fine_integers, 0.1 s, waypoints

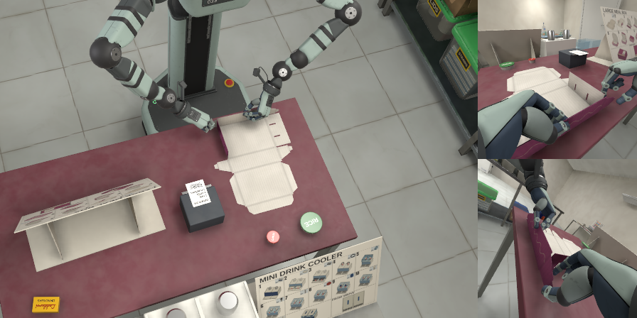R 406 -133 33, 1 32 -95, 73 65 22, 14, tips 13 21 104, 13 58 106, 5 37 62, -8 34 56. L 415 12 48, -18 -68 -71, -98 15 10, 0, tips 13 -29 103, 17 -37 104, 3 -39 103, -11 -39 103. Base. Camera 1336 -567 1876, -37 24 -90, 35 93 11
40594,-13301,3278,-11800,-27436,-4508,1360,1294,2088,10425,1293,5765,10563,523,3652,6229,-814,3365,5583,41534,1240,4815,16223,-18201,5518,0,1278,-2930,10314,1738,-3698,10361,310,-3876,10276,-1109,-3876,10270,0,0,0

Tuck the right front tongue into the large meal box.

40561,-13344,2597,-11700,-27512,-4482,1295,1301,2228,10426,1285,5580,10565,517,3572,6217,-814,3359,5469,41231,1341,4387,16230,-18240,5533,0,1537,-6030,8674,1424,-1621,8971,447,-3095,9789,-994,-3491,10089,1,15,2
